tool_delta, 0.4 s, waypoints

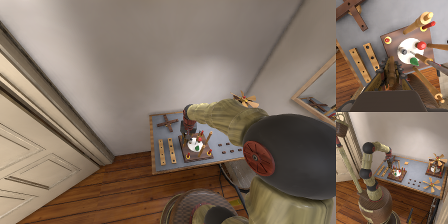R 121 689 394, 0 100 0, 99 0 -13, 15. Base. Camera 825, 0 72 69, 100 0 0

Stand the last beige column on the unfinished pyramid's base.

R498500503500500440485 B500500500
